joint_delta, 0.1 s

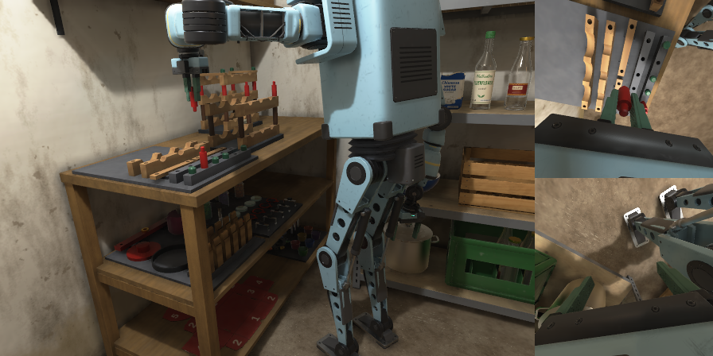R joints -10 17 -45 39 -162 8 -132, -27 -262 432, 6 13 -99, 31 94 14, 110. L joints 86 93 -74 116 92 -93 -42, 313 491 1076, 0 0 -100, -91 -41 0, 21. Torso joints 517. Base. Camera -734 999 1172, 76 -57 -32, -61 -79 -4

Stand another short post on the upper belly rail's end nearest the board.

L511411525467497459554480 B500500500
